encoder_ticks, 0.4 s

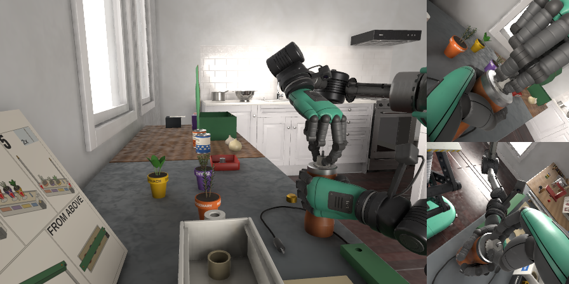R joints 106 54 -81 105 128 -80 -60, 437 -105 159, 0 3 -100, -38 93 3, 14, tips 15 31 124, 23 60 125, 6 62 125, -10 43 56, -22 42 51. L joints 24 18 -42 118 54 -27 60, 430 -147 107, -18 -98 -3, -98 18 0, 9, tips 16 -33 122, 21 -62 124, 4 -53 123, -12 -59 122, -27 -63 108. Torso joints 165. Base. Camera 683 412 299, -6 -98 -20, -100 6 -1
3255,2657,1126,3247,3501,1135,1370,14,15,31,124,23,60,125,6,62,125,-10,43,56,-22,42,51,2317,2258,1576,3390,2661,1741,2731,9,16,-33,122,21,-62,124,4,-53,123,-12,-59,122,-27,-63,108,165,0,0,2048

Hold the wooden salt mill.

3276,2662,1126,3242,3522,1129,1374,21,15,29,124,23,64,125,6,66,125,-10,44,55,-21,41,52,2318,2258,1575,3389,2662,1741,2730,0,15,-49,118,22,-56,123,4,-53,123,-12,-59,122,-27,-61,108,165,0,0,2048
